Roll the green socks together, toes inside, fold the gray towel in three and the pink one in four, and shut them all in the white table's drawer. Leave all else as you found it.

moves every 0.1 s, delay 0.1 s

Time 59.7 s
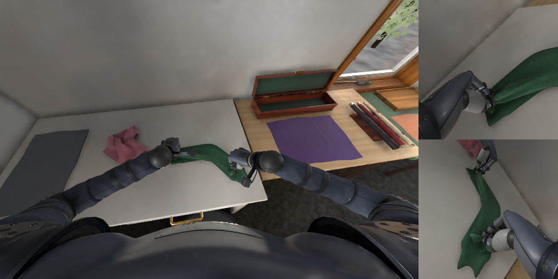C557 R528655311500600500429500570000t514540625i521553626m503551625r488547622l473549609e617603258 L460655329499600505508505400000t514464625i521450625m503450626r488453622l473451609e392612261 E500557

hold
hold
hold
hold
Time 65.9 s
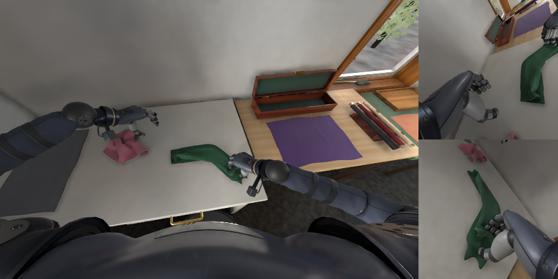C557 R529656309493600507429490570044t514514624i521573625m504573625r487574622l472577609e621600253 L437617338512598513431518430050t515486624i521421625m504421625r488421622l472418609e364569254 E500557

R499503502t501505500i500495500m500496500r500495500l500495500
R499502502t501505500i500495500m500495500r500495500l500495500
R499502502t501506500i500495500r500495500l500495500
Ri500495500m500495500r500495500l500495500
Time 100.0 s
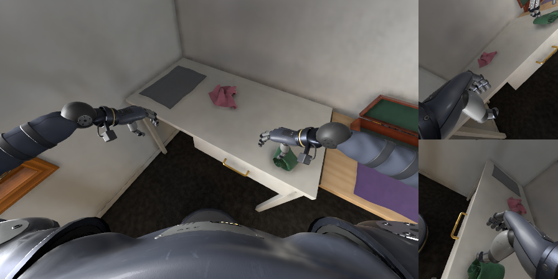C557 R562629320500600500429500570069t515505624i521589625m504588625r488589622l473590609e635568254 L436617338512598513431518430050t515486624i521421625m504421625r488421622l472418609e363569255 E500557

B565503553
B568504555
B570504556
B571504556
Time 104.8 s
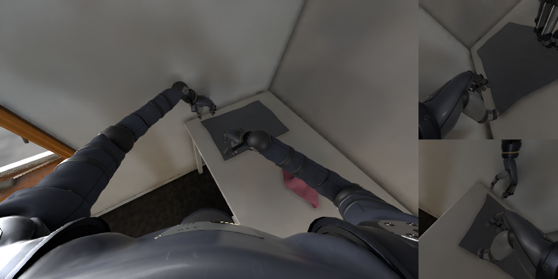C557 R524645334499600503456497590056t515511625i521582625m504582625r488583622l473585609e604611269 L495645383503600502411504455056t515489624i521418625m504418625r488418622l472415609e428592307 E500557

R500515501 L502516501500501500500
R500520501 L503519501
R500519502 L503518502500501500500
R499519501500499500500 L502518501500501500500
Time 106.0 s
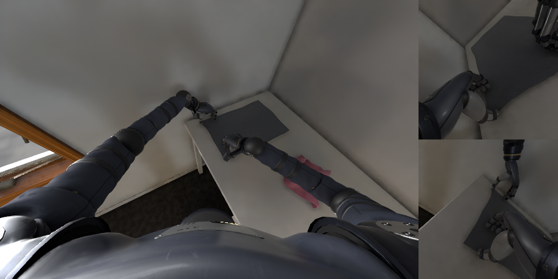C557 R524657335499600503455497589054t515512624i521580625m504580625r488581622l473582609e602614266 L497657384503600503409504458053t515488624i521419625m504420625r488420622l472418609e435595307 E500557

R499502502t500505500i500495500m500495500r500495500l500494500 L502502501t500495500i500505500m500505500r500505500l500505500
R499502502i500495500m500495500r500495500l500494500 Li500505500m500505500r500505500l500505500
R500502502t500505500i500495500m500495500r500495500l500494500 L501501501t500496500i500505500m500505500r500505500l500505500
R500502502i500495500m500495500r500495500l500494500 L501501501t500496500i500505500m500505500r500505500l500505500
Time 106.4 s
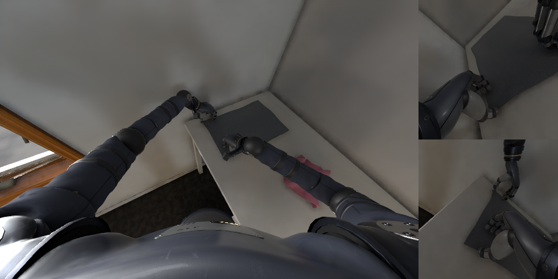C557 R523657336499600503455497589045t515515625i521574625m504575625r488575622l473574609e601614267 L497657384503600503409504458043t515484624i521425625m504426625r488426622l472424609e436595307 E500557

R499502502t500505500i500495500m500495500r500495500l500495500 L502501501t500496500i500505500m500505500r500506500l500505500
Rt500505500i500494500m500495500r500495500l500495500 L502501501t500496500i500505500m500505500r500505500l500505500
R500502501t501506500i500494500m500494500r500494500l500495500 Lt500495500i500506500m500505500r500506500l500505500
R500502502t501506500i500494500m500494500r500494500l500495500 L501501501t500495500i500506500m500505500r500506500l500505500
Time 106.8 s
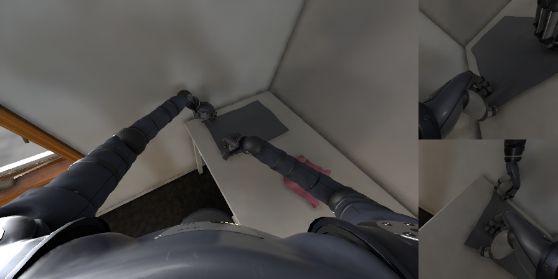C557 R523656336499600503455497589036t514518625i521568626m504569626r488568622l472567609e601614267 L498657385503600502409504458032t515479624i521432626m504433625r488433622l472431609e437595307 E500557

R499502502t501507500i500494500m500494500r500494500l500495500 L501501502t500495500i500506500m500505500r500506500l500505500
R499502502t500507500i500493500m500494500r500494500l500495500 L501501502t500495500i500506500m500505500r500506500l500505500
Rt500507499i500493499m500493499r500494500l500495500 L501501501t500495500i500507500m500505500r500506500l501505500
R500502501t500507499i500492499m500493499r500494500l500495500 L501501501t500495500i500507499m500505500r500506500l501505500
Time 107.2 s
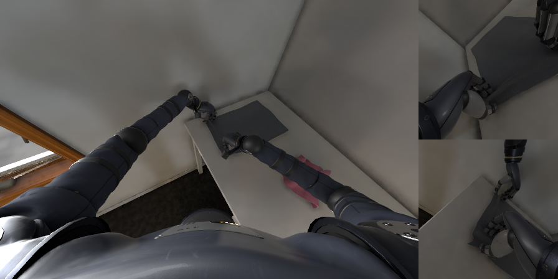C557 R522656337499600503455497589025t515524625i521563626m504564626r488561622l472561609e600614268 L498657385503600502409504458022t515475624i521437626m504438625r488440622l472437609e438595308 E500557

R499502501t500507499i500493499m500493499r500494500l500495500 L501501501t500494500i499507499m500505500r500506500l500505500
R499502501i500494500m500494500r500494500l500495500 L501501501t500494500i499507499m500505500r500506500l500505500
R500503501t500505500i500494500m500494500r500494500l500495500 L501501501t500494500m500505500r500506500l500505500
R500503501t500506500i500494500m500494499r500494499l500495500 L501502501t500493500i500506500m500505500r500506499l500505500
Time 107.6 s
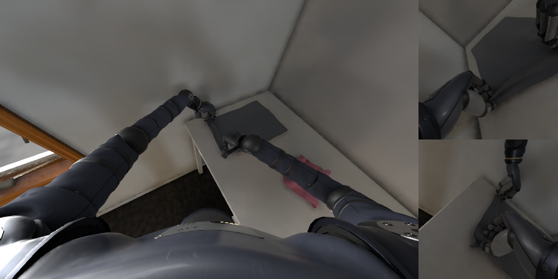C557 R522656338498600503455496589013t515529624i521556626m504557626r488553622l472554609e600614269 L499657385503600502409504458010t515470625i521444626m504445625r488449622l472444609e439594308 E500557

R500503501t500506500i500493499m500493499r500494499l500495500 L502502502t500492500i500506500m500505500l500505500
Rt500508499i500493498m500493499 Lt500496499i500507499m500505500l500505500
R500504500t500508499i500497499m500493499 Li500507498m500506500r500501500l500504500
Rt500504499i499497499m500498499l501499500 Lt501489497m500502499
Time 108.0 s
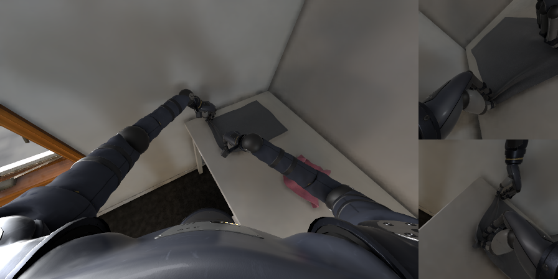C557 R522656339498600503455496589006t515531625i522551626m504552626r487548622l472550609e600614269 L500656386503600502409504458006t515469626i521448626m504449626r488453621l472449609e440594308 E500557

Rt501511497i499494498m501497498 Lt501481495i499508497m500502497
Rt502517495i499490496m501495497 Lt502475493i498511496m500503497
R501502499t502521493i499488495m501493497 L499501501t502476492i498512495
R504490500 L499488501e491494503
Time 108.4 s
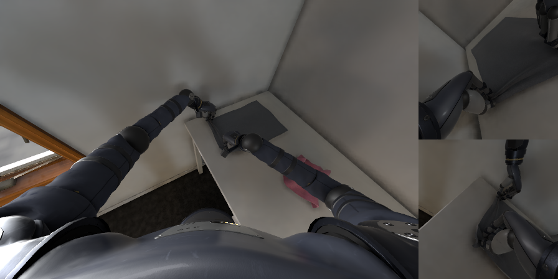C557 R522656339498600503455496589002t515535625i522551626m504552626r487547621l473549609e600614269 L500656385504600502409504458002t514465625i521448626m503448626r488453621l472451609e440594308 E500557

R507474501 L499473501m501506497
R508464501e512486510 L499462501
R508464500 L499462500
R506477500 L499474500
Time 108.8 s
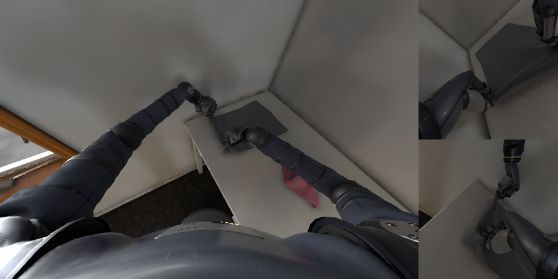C557 R525643339498600503455497589001t515536624i523552626m504552626r488547621l473549609e603609272 L500643385503600502409504458002t515465625i521448626m504448626r488453621l472451609e433590310 E500557

R502491500
L499498502
hold
hold
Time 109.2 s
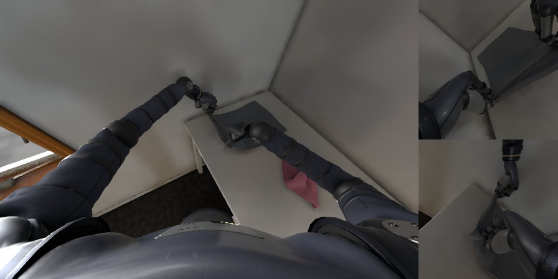C557 R525641339499600503455497589001t515536624i523552626m504552626r488547621l473549609e604608273 L500641385503600502409504458002t515465625i521448626m504448626r488453621l472451609e433589310 E500557

hold
hold
R500497500500499500500 L498495501
R500478504503496499500 L492475495504497499500
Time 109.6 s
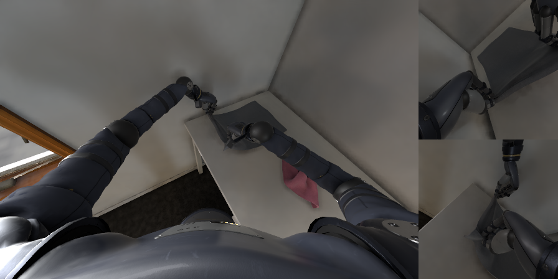C557 R525641339498600503455497589001t515536624i523552626m504552626r488547621l473549609e604608273 L500641385503600502409504458002t515465625i521448626m504448626r488453621l472451609e433589310 E500557

R499457508507492498500 L486454488507494498500
R498446509509490498500 L483444483509493498500
R498444509508489498500 L484443482509494498500
R499444510508489499500 L485443482508494497500
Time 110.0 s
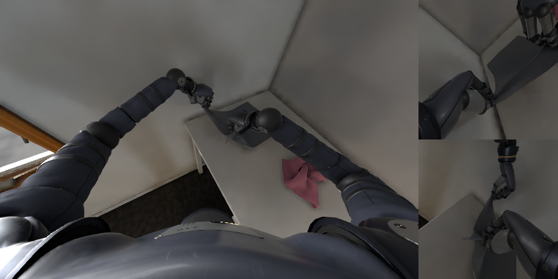C557 R525622343500599513445489583000t516537624i522552626m504552626r488547621l473549609e606603279 L495622380505599513413511451001t514464625i521448626m504447626r488453621l472451609e419588307 E500557

R500445511508490499500 L486444483508494497500e469484493
R500446511509490498500 L485445483508493498500
R499445510509490498500 L484445482508493498500
R499445509508490498500 L485445482508494498500
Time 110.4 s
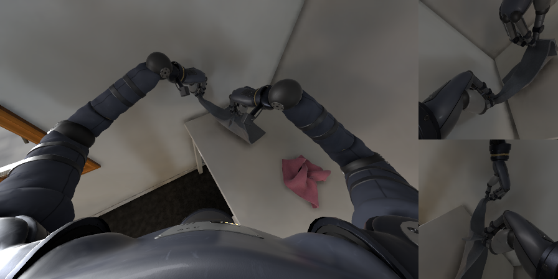C557 R525596349499596527431480569000t516537624i523552626m504552627r488547621l473549609e606591289 L487596372507596528420522444001t514464625i521448626m504447626r488453621l472451609e403580303 E500557

R499445510508490498500 L485445483508494498500
R500446511508490499500 L486445484508494498500
R500446511508489499500 L486446483508494497500
R500445510509489498500 L486446483508494497500
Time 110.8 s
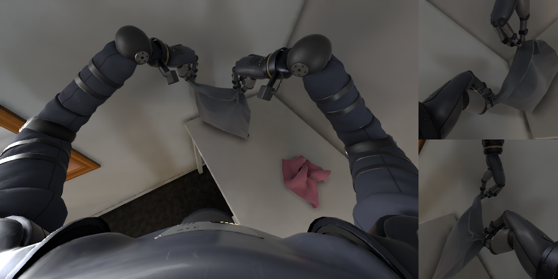C557 R524575353497593537422475557000t516537624i523552626m504552627r488547621l473549609e605583296 L482574366507592539425530441001t514464625i521448626m503447626r488453621l472451609e397575302 E500557

R499445510509490498500 L485446483508494498500
R499446510508490499500 L485445483508494498500
R500450509508491499500 L486449484508494498500
R501469506505494499500 L492469490505496499500
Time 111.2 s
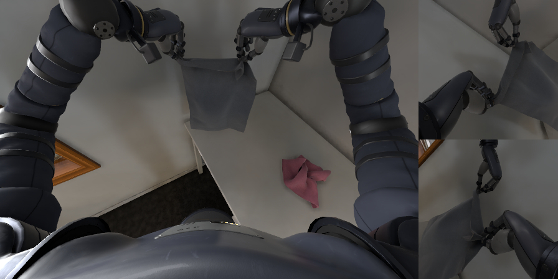C557 R524548358492587549413471539000t516537624i523552626m504552627r488547621l473549609e602568304 L475548359506585552433542439001t514464625i521448626m504447626r488453621l472451609e392563301 E500557

R501489502 L497489497
L500499501
hold
hold
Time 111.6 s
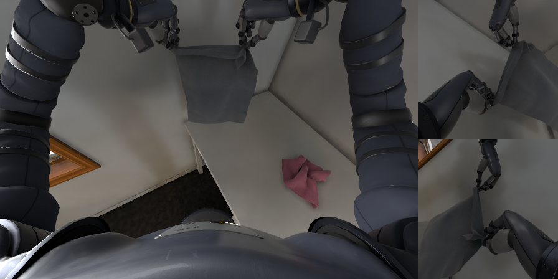C557 R524546359492586550412470537000t516537624i523552626m504552627r488547621l473549609e601566305 L474546358505585553434543438001t514464625i521448626m504447626r488453621l472451609e392562301 E500557

B499500499
B497500493
B492500484
B487500474
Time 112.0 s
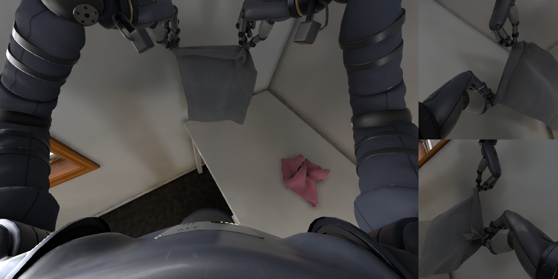C557 R524546359492586550412470537000t516537624i523552626m504552627r488547621l473549609e601566306 L474546358505585553434543438001t514464625i521448626m504447626r488453621l472451609e392562301 E500557

L502499497 B482501465
R502498497 L502498497 B478501457
B473501450
R501499498 B470501443
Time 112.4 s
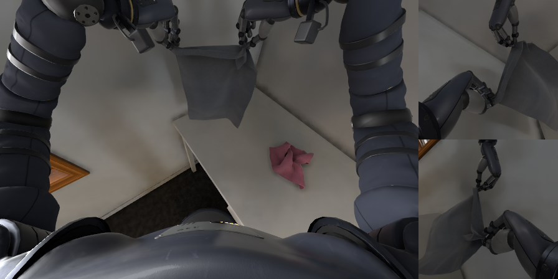C557 R524546359492586549412470537000t516537624i523552626m504552627r488547621l473549609e601566305 L474546358505585553434543438001t514464625i521448626m504447626r488453621l472451609e392562301 E500557

L500499498 B467502436
L501499498 B464502430
R502500499501501500500 B461503426
B460503422
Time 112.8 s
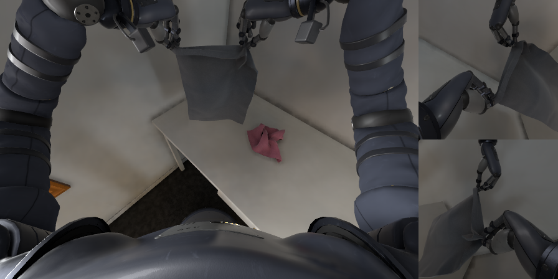C557 R524546359492586550412470537000t516537624i523552626m504552627r488547621l473549609e599566309 L474546358505585553434542438001t514464625i521447626m504447626r488453621l472451609e390562301 E500557

R500499498 B459503421
B458503420
B457503419
B458503419
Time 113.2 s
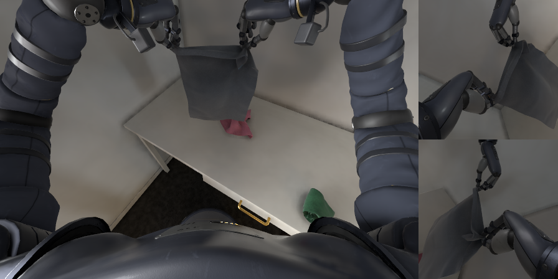C557 R524546359492586550412470537000t515537624i523552626m504552627r488547621l473549609e599567310 L474546358505585553434542438001t515463625i521447626m504447626r488453621l472451609e390562301 E500557

B459503422
B461503425
B463503429
B466503435
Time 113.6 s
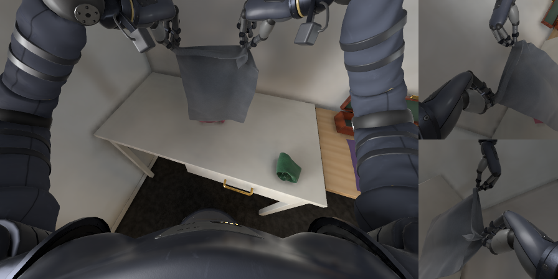C557 R524546359492586550412470537000t515537624i523552626m504552627r488547621l473549609e599567310 L474545358505585553434543438001t516463625i521447626m504447626r488453621l472451609e390562301 E500557

B469502442
B473502449
R498500501 B476502455
L498501501 B481501464
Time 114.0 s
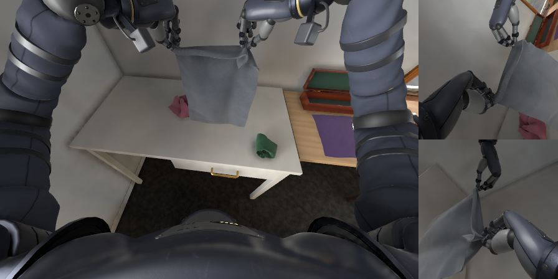C557 R524546359492586550412470537000t515537624i523552626m504552627r488547621l473549609e600567308 L474545358505585553434543438001t516463625i521447626m504447626r488453621l472451609e391562302 E500557

R498500501 B485501474
B490501481
B495501489
L498500501
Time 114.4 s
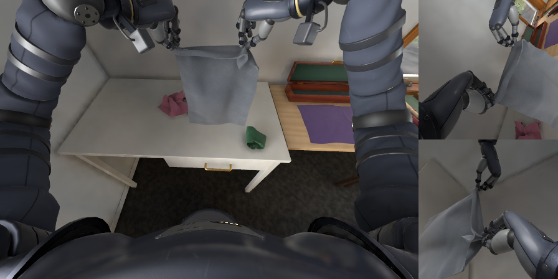C557 R524545359492586550412470537000t515537624i523552626m504552627r488547621l473549609e601567305 L474546358505585553434543438001t516463625i521447626m504447626r488453621l472451609e392562302 E500557

R499501502 Le497496498
hold
R500499499500499500500
hold
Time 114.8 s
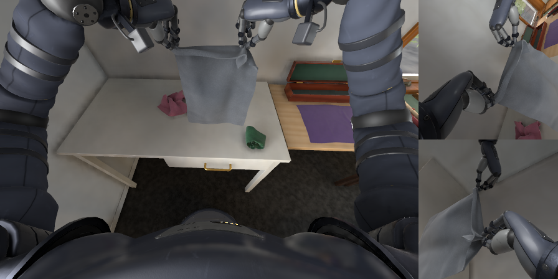C557 R524546359492586550412470537000t515537624i523552626m504552627r488547621l473549609e601567305 L474546358505585553434543438001t516463625i521447626m504447626r488453621l472451609e392561301 E500557

hold
hold
hold
hold
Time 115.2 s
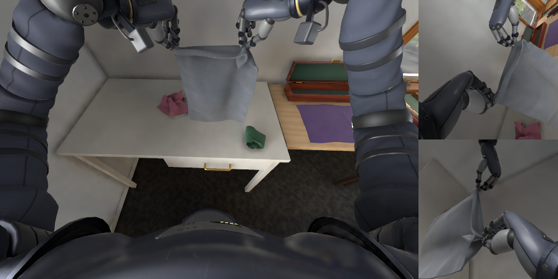C557 R524546359492586550412470537000t515537624i523552626m504552627r488547621l473549609e601567305 L474546358505585553434543438001t516463625i521447626m504447626r488453621l472451609e392561301 E500557

B500500500
hold
hold
hold
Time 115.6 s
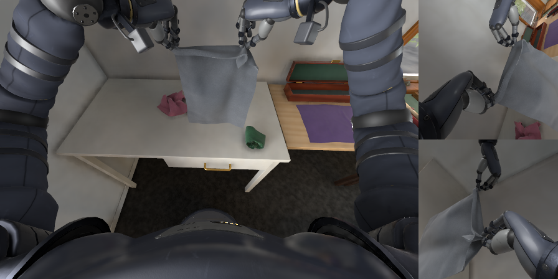C557 R524546359492586550412470537000t515537624i523552626m504552627r488547621l473549609e601567305 L474546358505585553434543438001t516463625i521447626m504447626r488453621l472451609e392561301 E500557

hold
hold
hold
hold
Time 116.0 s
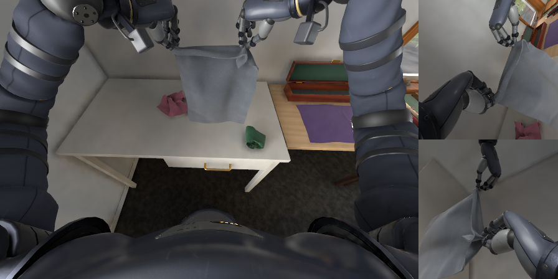C557 R524546359492586550412470537000t515537624i523552626m504552627r488547621l473549609e601567305 L474546358505585553434543438001t516463625i521447626m504447626r488453621l472451609e392561301 E500557

hold
hold
hold
hold
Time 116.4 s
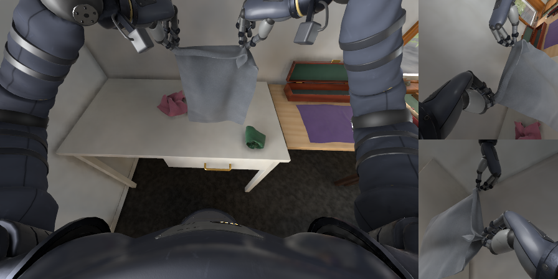C557 R524546359492586550412470537000t515537624i523552626m504552627r488547621l473549609e601567305 L474546358505585553434543438001t516463625i521447626m504447626r488453621l472451609e392561301 E500557

hold
hold
hold
hold
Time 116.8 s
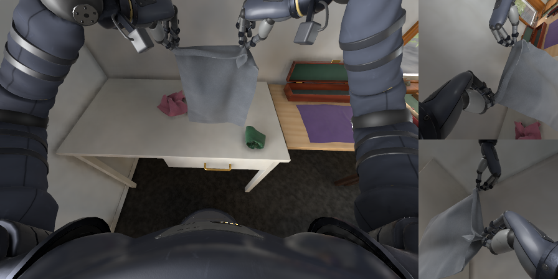C557 R524546359492586550412470537000t515537624i523552626m504552627r488547621l473549609e601567305 L474546358505585553434543438001t516463625i521447626m504447626r488453621l472451609e392561301 E500557

hold
hold
hold
hold
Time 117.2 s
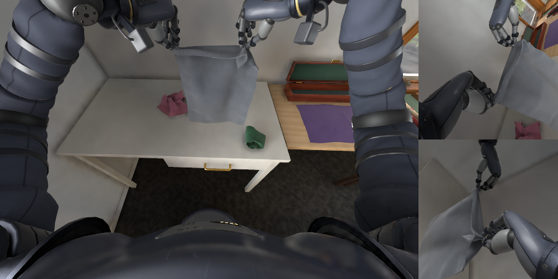C557 R524546359492586550412470537000t515537624i523552626m504552627r488547621l473549609e601567305 L474546358505585553434543438001t516463625i521447626m504447626r488453621l472451609e392561301 E500557

hold
hold
hold
R492513512499501500500 L492514514499501500500
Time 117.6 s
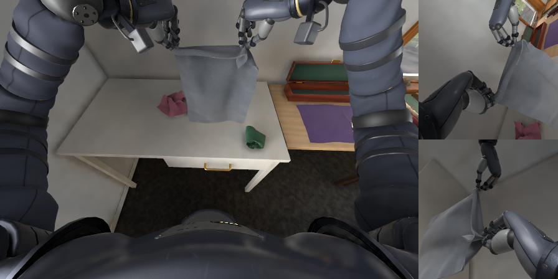C557 R524546359492586550412470537000t515537624i523552626m504552627r488547621l473549609e601567305 L474546358505585553434543438001t516463625i521447626m504447626r488453621l472451609e392561301 E500557

R483527523498502500500 L483529527498502500500
R480537522496502500500 L480540526496502500500
R482539510494502500500 L482541514494502500500
R490537488493502500500 L490539491493502500500
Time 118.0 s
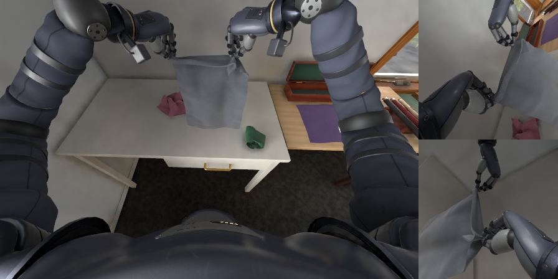C557 R518558366493588546413472540000t515537624i523552626m504552627r488547621l473549609e597571306 L468559366506587549432540438001t516463625i521447626m504448626r488453621l472451609e389567297 E500557

R498535469492501500500 L497535471492501500500
R501533460490500500500 L500533460490500500500
R500532460489500501500 L500532460489500501500
R499533465488500501500 L499533465488500501500
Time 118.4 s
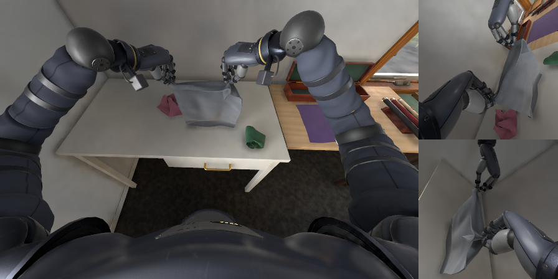C557 R516573353493594534413477544000t515537624i523552626m504552627r488547621l473549609e598579303 L466574354507593537432531434001t516463625i521447626m504448626r488453621l472451609e382573290 E500557

R499533469487500500500 L499534469487500500500
R500533470485500500500 L501534470484500500500
R502533470482500500500 L502533470482500501500
R503536470481499500500 L502535470481500501500
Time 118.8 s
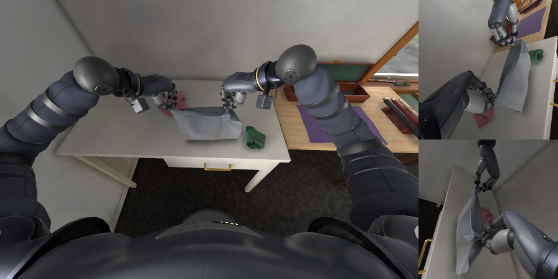C557 R516590337492599511414488549000t515536624i523552626m504552627r488547621l473549609e603587295 L466591338506599513432514428001t516463625i521447626m504448626r488453621l472451609e379577283 E500557

R502538470481499501500 L502538470481500501500
R501538469481500501500 L501539470481500501500
R501535471483500500500 L501536472483500500500
R501522482489500500500 L501522482489500500500
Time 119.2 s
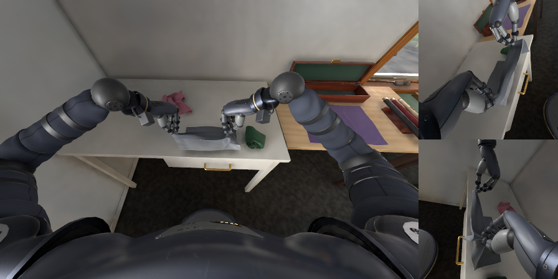C557 R516604324491599486413499550000t515536624i523552626m504552626r488547621l473549609e605593289 L467605325505599489432496427000t516463625i521447626m504448626r488453621l472451609e378580280 E500557

R501508493 L501507493
hold
hold
hold
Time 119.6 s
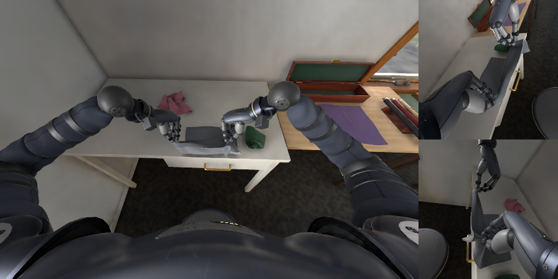C557 R517608321491598480413502550000t515536624i523552626m504552626r488547621l473549609e606595286 L467609322505598483432491428000t516463625i521448626m504448625r488453621l472451609e378582279 E500557

hold
R499499500
L499499501
hold
